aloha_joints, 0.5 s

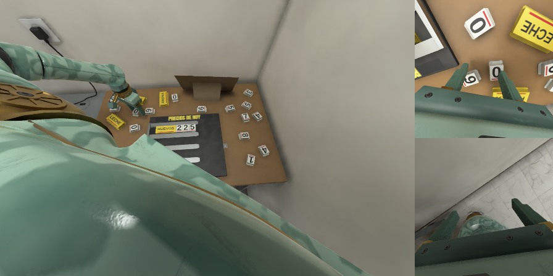R joints -27 5 -10 70 134 58 94, 55 -313 562, -3 -39 -92, -96 -23 13, 110. L joints 43 87 -81 88 105 -56 19, 290 577 846, 0 -1 -100, -7 100 -1, 63. Torso joints 398. Base. Head 32 63. Camera 99 34 1415, 39 24 -89, 53 -85 0
[0.745, 1.526, -1.406, 1.536, 1.827, -0.977, 0.332, 0.57, -0.471, 0.093, -0.178, 1.222, 2.332, 1.008, 1.634, 1.00, 0.398, 0.000, 0.000, 0.000, 0.557, 1.099]

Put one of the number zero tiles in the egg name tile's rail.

[0.674, 1.437, -1.385, 0.941, 2.275, -1.040, 0.163, 0.57, -0.471, 0.093, -0.178, 1.222, 2.332, 1.009, 1.634, 1.00, 0.398, 0.000, 0.000, -0.001, 0.556, 1.099]
